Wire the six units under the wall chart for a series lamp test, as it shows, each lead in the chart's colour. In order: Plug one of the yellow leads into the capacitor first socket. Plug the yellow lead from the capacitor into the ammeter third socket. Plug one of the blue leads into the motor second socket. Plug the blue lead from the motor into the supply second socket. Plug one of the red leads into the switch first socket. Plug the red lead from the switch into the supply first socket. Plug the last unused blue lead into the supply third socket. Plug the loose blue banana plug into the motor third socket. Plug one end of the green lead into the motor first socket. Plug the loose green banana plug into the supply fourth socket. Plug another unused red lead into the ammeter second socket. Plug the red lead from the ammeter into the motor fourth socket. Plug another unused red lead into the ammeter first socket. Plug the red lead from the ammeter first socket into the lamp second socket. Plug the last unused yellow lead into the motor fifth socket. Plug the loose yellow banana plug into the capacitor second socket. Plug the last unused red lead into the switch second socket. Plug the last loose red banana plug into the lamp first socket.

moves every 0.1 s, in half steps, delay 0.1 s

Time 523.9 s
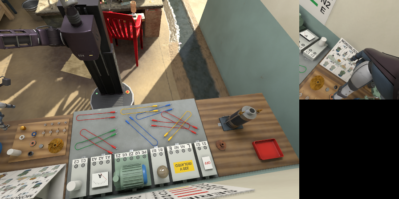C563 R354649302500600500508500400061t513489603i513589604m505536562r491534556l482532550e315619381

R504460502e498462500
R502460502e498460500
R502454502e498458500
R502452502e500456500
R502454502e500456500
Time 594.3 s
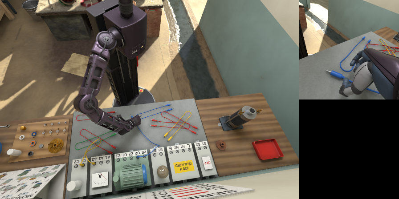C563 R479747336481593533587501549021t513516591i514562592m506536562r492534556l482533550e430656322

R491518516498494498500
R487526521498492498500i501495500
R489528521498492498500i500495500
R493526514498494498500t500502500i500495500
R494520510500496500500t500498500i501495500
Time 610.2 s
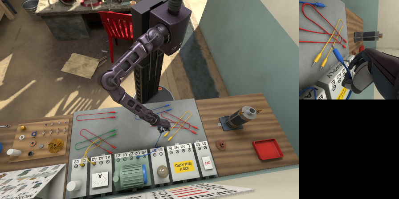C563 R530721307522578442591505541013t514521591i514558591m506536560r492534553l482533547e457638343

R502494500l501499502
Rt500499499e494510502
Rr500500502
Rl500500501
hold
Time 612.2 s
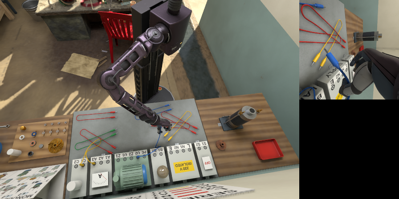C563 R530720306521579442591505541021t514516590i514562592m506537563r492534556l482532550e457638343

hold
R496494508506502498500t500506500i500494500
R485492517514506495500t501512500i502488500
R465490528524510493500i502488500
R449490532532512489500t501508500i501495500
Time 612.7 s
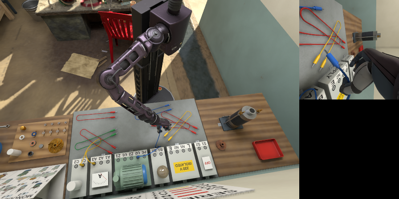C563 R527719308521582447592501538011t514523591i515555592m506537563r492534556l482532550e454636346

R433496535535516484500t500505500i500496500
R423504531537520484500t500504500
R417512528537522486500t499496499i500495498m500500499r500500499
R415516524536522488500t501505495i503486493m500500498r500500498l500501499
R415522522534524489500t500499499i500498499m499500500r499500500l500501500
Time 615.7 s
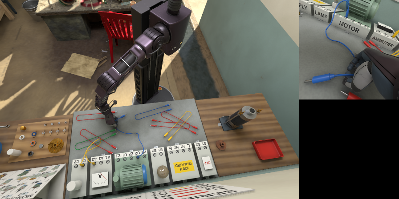C563 R450755332538593505514500401000t515531591i516548592m505536562r492534555l482533550e453655352

Rt499466507i497529511
R502496500t499464509i499525513
Rt500473506i501517509
R504504500t502489505
R506508500t499504504i500511499
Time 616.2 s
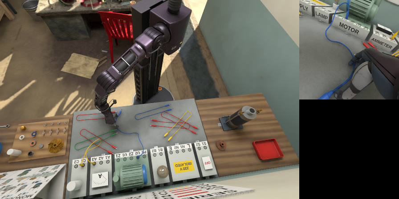C563 R449753332537593504515499401059t514486601i514579606m506536562r492534555l482533550e452654352

R504504504
R504500508i498502499
R502496510i498496501
R502492510t499514503i499484503m500500498r500500498l500500499
R502486510t500523503i500474502m500500497l501500498
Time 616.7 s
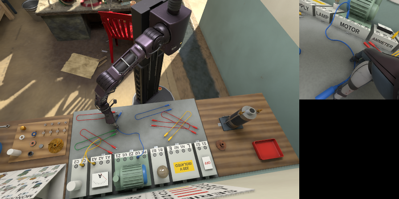C563 R449754333537593505515500401055t513492604i513584605m506536562r492534555l482533550e452653352

R502476506t500516503i500482501r500500497
R502466504t500492498i500513497m500500502r500500501l500500501
R502462502
R502460502
R502464500r500500501
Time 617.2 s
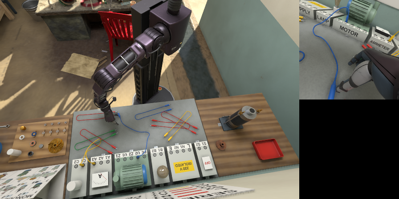C563 R449746335536593505514500401049t513497605i513582606m506536562r492534555l482533550e451644351

R502474500i500502500
R502486500
hold
hold
hold
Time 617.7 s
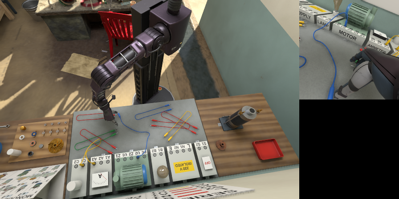C563 R449742335537593505515500401055t512494604i513585605m506536563r492534555l482533550e450641350

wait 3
R502500500
hold
hold
R502492500t500503500i500496500
R502482500t501508497i500489493
R504464500t500512491i500489490
R504448502t500512486i500489486
R502428502t500510488i501491491
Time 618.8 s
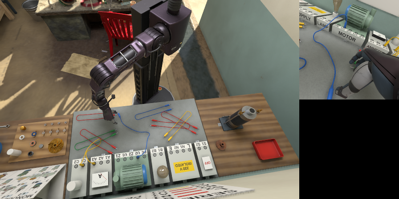C563 R449737334537593505514500401038t513504600i513573598m506536563r492534555l482533550e450634350

R502416500t501510493i501491495
R502416500t500503500i500497499m500500499
R504426502t501514497i502487496m500500498r500500498l501500498
R504446502t500503499i500497499m499500500r499500500l501500500e502452510
R502466500t501513496i502487496m500500498r500500499l500500498e500468510
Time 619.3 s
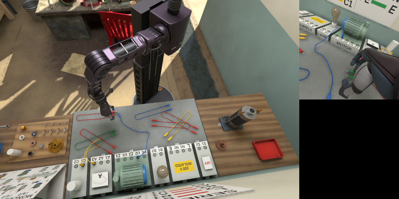C563 R449717335536593505514500401018t514518591i514559590m506536562r492534554l482533549e451615352

R502482500t500497500i499505502m500500501r500500501l500500501
Rt500496501
hold
R502500500
hold
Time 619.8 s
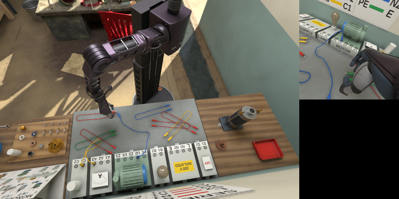C563 R449714335537593506515500401019t514517590i514562591m505536562r492534555l482533550e451613353

hold
R506500498500502498500
R514502495500504494500
R522506493502506490500
R530508489503508486500e504516490
R535510486505510482500e505518488
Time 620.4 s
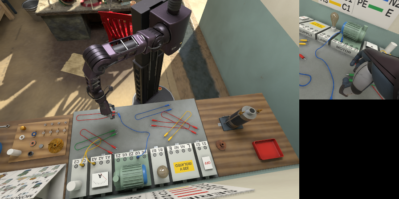C563 R452715334541591505512500401021t514516590i514563591m505536562r492534555l482533550e450614352

R543514484507514476500e505526486
R551514482509518472500e503530488
R557514481510520466500e503534488
R563514481512522461500e504534490
R565516481514526457500e504542490
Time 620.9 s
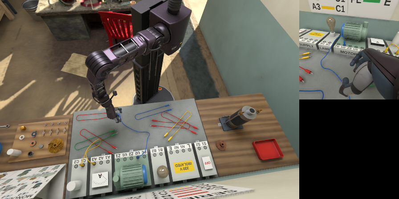C563 R465718329564577504498507400021t514516590i514563591m505536562r492534555l482533550e452622349

R567514481518530451500e502548492
R567512481520532447500e500550494
R565510481522534443500e500550502
R561510481525538439500e496556506
R555506482527542435500
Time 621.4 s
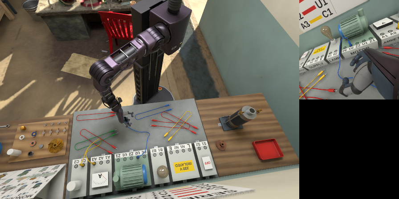C563 R481721324589545494480527406021t514516590i514563591m505536562r492534555l482533550e452632348

R545502480529544429500
R533498479529546425500e489554521
R517494477529548421500e485554529
R495492478528550419500e480546537
R479488477526554415500e480546541
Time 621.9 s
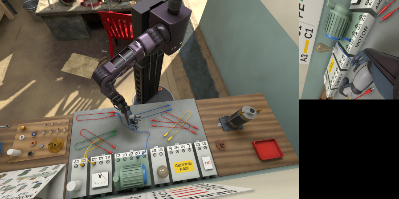C563 R491719317591489461477565427021t514516590i514563591m505536562r492534555l482533550e450645352

R457484478522556411500e476540549
R441480481514556411500e473538559
R441474483500556416500e473544569
R467464479483560433500e483564577
R509456476474564455500e502590584
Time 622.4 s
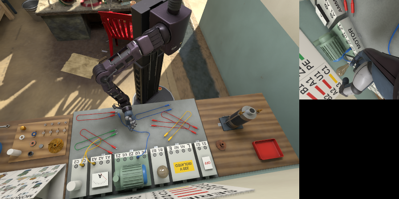C563 R478714311534445424506582444021t514516590i514563591m505536562r492534555l482533550e443656366

R537450474477564473500e526610583
R543444476485564481500e547616576
R533442481495560482500e567614567
R522444489503556480500e585608562
R510450498511552477500e605602555
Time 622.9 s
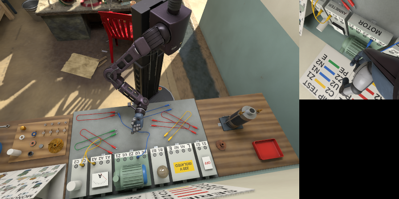C563 R481698304468432434489572431021t514516590i514563591m505536562r492534555l482533550e456688389

R500458506517548477500e620592549
R493466514523542475500e636580544
R479466519523538471500e647566530
R457456516516536463500e648546501
R432446511502534460500e631526470
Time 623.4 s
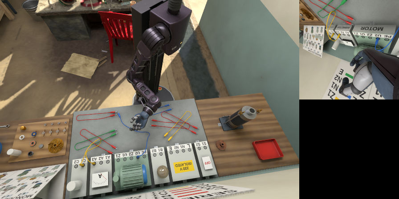C563 R477689307430456444485586451021t514516590i514563591m505536562r492534555l482533550e491707398

R416442512490532460500e606508447
R411450522484530461500e591498438
R415464534482528461500e585488436
R418476546476532459500e581478430
R414484554464546458500e570468419
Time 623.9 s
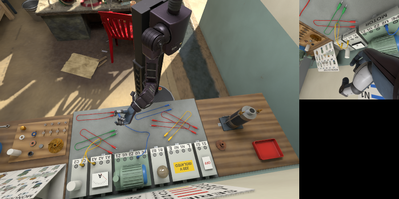C563 R454678313406483469503583445021t514516590i514563591m505536562r492534555l482533550e515706383

R407500566448566454500e552462414
R411520580438580455500e533466424
R432536585440580461500e516476451
R450542586445576468500e505484470
R464542582449570474500e501490482
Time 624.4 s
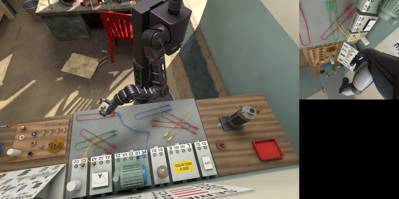C563 R434684334406520527486550415021t514516590i514563591m505536562r492534555l482533550e524699368

R473540577451564480500e497494488
R479538571455560486500e498496490
R485536565460556490500e500496492
R491534560464554492500e500496492
R496532554468550493500e500496494
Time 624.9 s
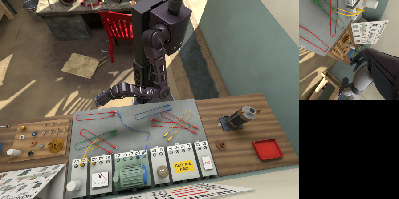C563 R429696354435551557445520419021t514516590i514563591m505536562r492534555l482533550e524698366

R498528550472544495500e500496494
R500526546474540497500e500496494
R502522540478536499500e500498494
R502520534482532501500e500498496
R503516530484526501500e500498496
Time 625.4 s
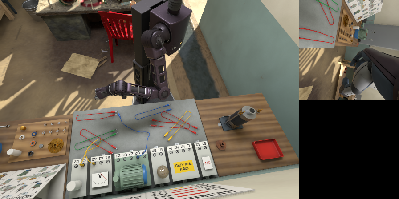C563 R429704366460567562419506442021t514516590i514563591m505536562r492534555l482533550e524697365

R503514524486520501500e500498498
R503510520490516500500e500498498
R503506514494512500500e500498498
R502502508496508500500e500500498
hold
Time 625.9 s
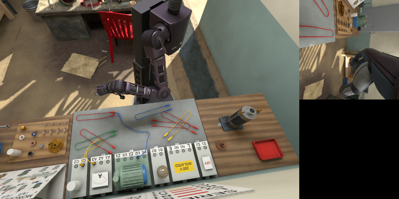C563 R429707371469573561411500455021t514516590i514563591m505536562r492534555l482533550e524697364

R502500502
hold
hold
R502500502508494498500e504494492
R502500500516486495500e507490486
R504502498528476493500
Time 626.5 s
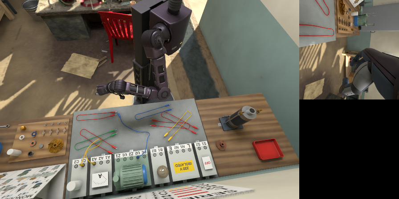C563 R429707371469571563412503453021t514516590i514563591m505536562r492534555l482533550e524697364

R506504496540466488500
R508506498549460486500e503512520
R508508498553456484500e509506514
R510510494555454484500e507510522
R510510494557452483500e509508524
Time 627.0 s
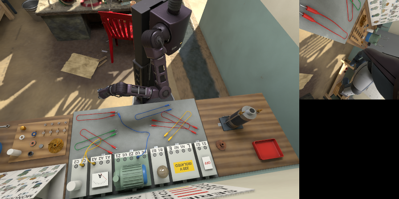C563 R430708370450545574436539434021t514516590i514563591m505536562r492534555l482533550e526699368

R510510496555452486500e513506519
R512512495555454486500e513508523
R514514495557454485500e519502515
R514514495557454485500e528490499
R514514495557452485500e535480486
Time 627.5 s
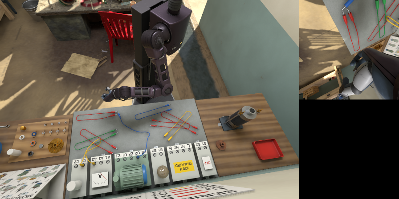C563 R432711368425517563471578444021t514516590i514563591m505536562r492534555l482533550e531699372

R516514493557452485500e535480486
R516516493557454485500e534480489
R516516493558454487500e532480489
R514516495556454488500e530480489
R514514493556454488500e526480489
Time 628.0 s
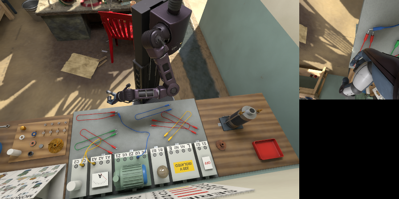C563 R435714365406503535496598480021t514516590i514563591m505536562r492534555l482533550e538695369

R514514493557454485500e524480491
R516516493557452485500e522482491
R514518493558452487500e522482489
R514516493558452487500e518482489
R514514491558454487500e514484489
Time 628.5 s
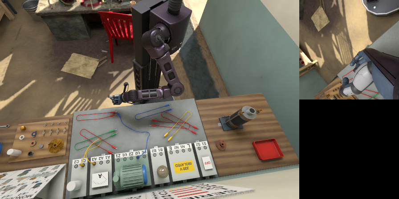C563 R438719362401508491504593537021t514516590i514563591m505536562r492534555l482533550e545689367

R514514491558454487500e512484489
R512516491559452487500e509486488
R512516489558452487500e507486488
R512514489558454489500e505486486
R512514489558454489500e503486486
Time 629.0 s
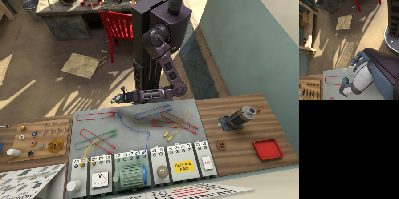C563 R441724358413531462488563577021t514516590i514563591m505536562r492534555l482533550e548685364

R509514488558454487500e501488484
R509516488558454487500e499486482
R509516488558454487500e497486480
R509516488559454487500e497484478
R509514488559454487500e495484476
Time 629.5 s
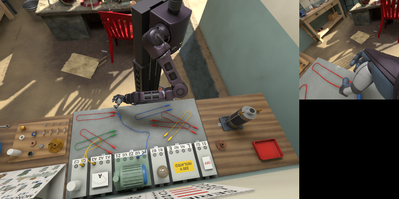C563 R444729354436562455458521588021t514516590i514563591m505536562r492534555l482533550e548682359

R509514486558454487500e493482474
R507516486558454487500e491484476
R507516486558454487500e492496490
R507516486559454487500e496510506
R507516488559454487500e494508502
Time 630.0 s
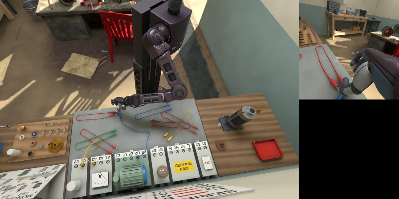C563 R447734351460588474425486565021t514516590i514563591m505536562r492534555l482533550e546680356

R507516488558456487500e492502494
R507516486558456487500e492504496
R507518486557456485500e490512504
R507518488559456485500e490514508
R506518490559456487500e488514509
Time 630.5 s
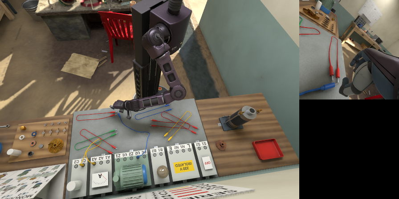C563 R449739348474596507406473523021t514516590i514563591m505536562r492534555l482533550e545681356

R506518490558456487500
R506518490557456485500
R506518492557458485500
R504516494556460488500
R504514496548466488500
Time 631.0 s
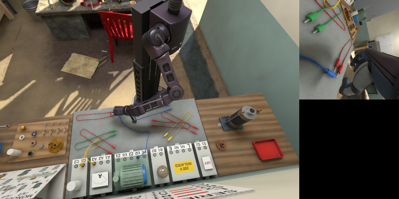C563 R450744347474583550405488470021t514516590i514563591m505536562r492534555l482533550e541685358

R502508498530478493500
R502502500
hold
hold
R502502500506496498500
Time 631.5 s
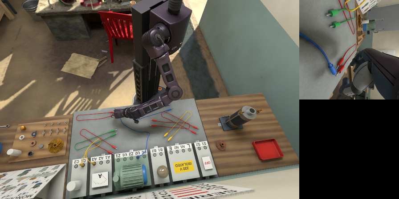C563 R450744346471576558409496460021t514516590i514563591m505536562r492534555l482533550e541686358

R502504500512492497500
R500502500510492498500
hold
hold
R502500502
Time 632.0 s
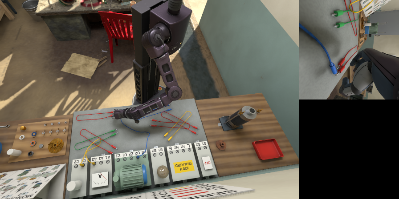C563 R450745346470573561411500455021t514516590i514563591m505536562r492534555l482533550e540686358

hold
R502506502t500505500i500495500
R502516502498496498500
R502526502496494498500
R504534500496494498500i501495500
R504536500496496498500t501502500i501495500
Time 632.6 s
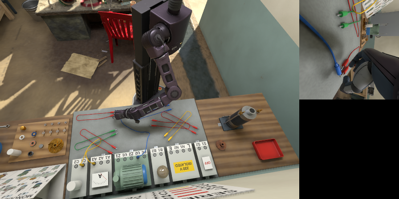C563 R451750346469575559412500453013t514521591i514557591m505536562r492534555l482533550e539688360

R502530502t500498500
R500520502498498500500t500496500i501495500
R500510500i500495500
R502504500i500495500
R502502500i500495500
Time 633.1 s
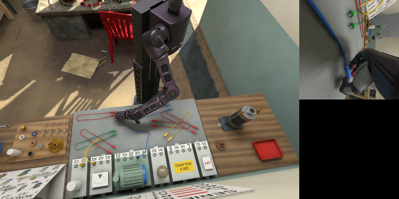C563 R451755346468575557413500451013t514518591i515550592m505536562r492534555l482533550e537690362

Ri501495500
R500500502i501495500
Ri501495500
Rt500508498i501495496m500500499r500500499l500500499
Rt502518494i503487490m500500498r500500498l500500498
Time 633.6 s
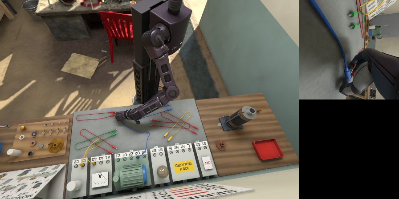C563 R451755346468576557413500451009t514519590i516543591m505536562r492534555l482533550e537690362

Rt503527487i505481482m500500497r500500497
Rt503522490i504483487m500500497l501500498
Rt502520489m500500497r500500498l501501498
R500500502t503523485i505480482m500500497r500500498
R500498502t503525482i506478478r500500498l500500498
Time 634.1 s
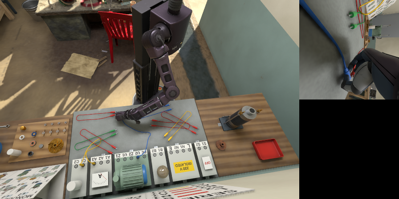C563 R451755346468576557413500451004t514524592i516544592m506536558r492534552l483534547e537690362

R500494502i506477477m500500497r500500498l500500498
R500484502r500500498
R500472502t503524481m500500497r500500498l500500498
R500460502
R496450502e514448445
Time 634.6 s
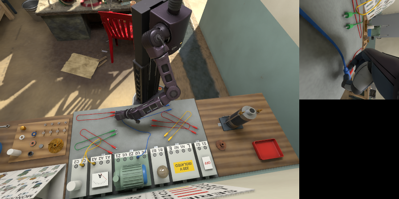C563 R451750346468576557413500451003t514525593i516545592m506536554r492534549l482534544e540688360

R498438502500502502500i506476476m500501499r500501499l500501499e499384386
R502430500e484350371
R508420498500498498500
R504408502
R502404506r499501499l500501499
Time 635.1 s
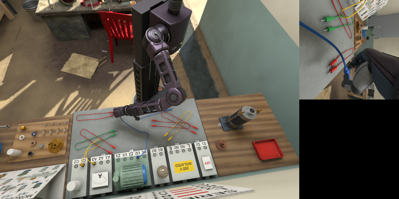C563 R451731345468576557413500451003t514525593i516545592m506537553r492535548l482535543e537654334

R500410506
R500428504
R500448502
R500470502502502500500
R500488502
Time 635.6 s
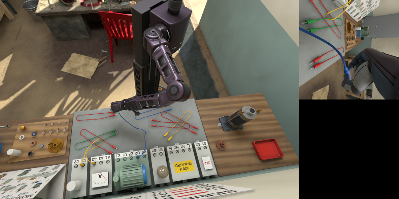C563 R451715346468576557413500451003t514525593i516545592m506537553r491535547l482535543e535638330

hold
hold
hold
hold
hold
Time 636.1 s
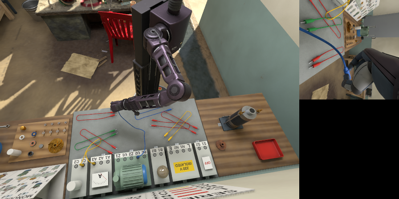C563 R451715346468575558412500452003t514525593i516545592m506537553r491535547l482535543e535637330

hold
R506496498492500498500
R516492493482502495500e482458491
R535490484469506489500e480434493
R557490475459508486500e490430500
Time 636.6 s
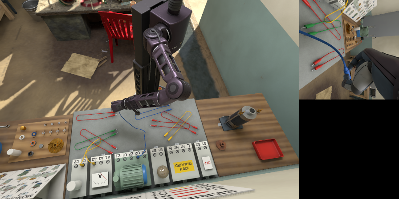C563 R455714344472583549412498453003t514525593i516545592m506537553r491535547l482535543e533629329

R577492465455508486500e512434509
R592496456455508486500e537452520
R600498450459508488500e551464528
R600500450465508488500e562476533
R602504447469506489500e568488539
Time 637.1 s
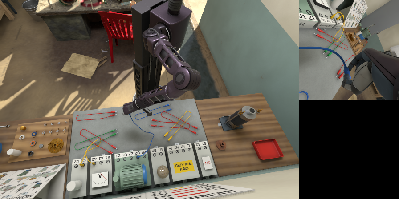C563 R475713333484597519408493461003t514525593i516545592m506537553r491535547l482535543e539618333

R600506448469506489500e570498543
R600506450471506489500e574510551
R600506448471506489500e581522560
R598508448472504491500e585540572
R598510446472504491500e584556580
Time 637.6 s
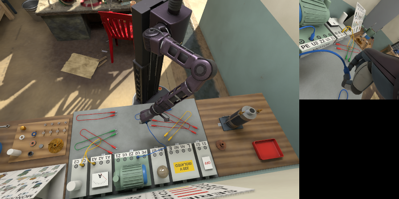C563 R504715316495600492406492468003t514525593i516545592m506537553r491535547l482535543e564622350

R598512448474504491500e572566587
R600514448473504489500e556568580
R594512452474504491500e535558561
R586512454476504491500e515532531
R584516454474506491500e505518512
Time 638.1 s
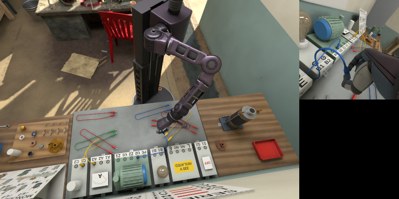C563 R529719302501595470404493473003t514525593i516545592m506537553r491535547l482535543e576637368

R586518450469506489500e498516498
R590518448466506490500e498530502
R590524446461508488500e494548502
R584528448457508486500e490568504
R572530453455508484500t502523480r500501500e484580505
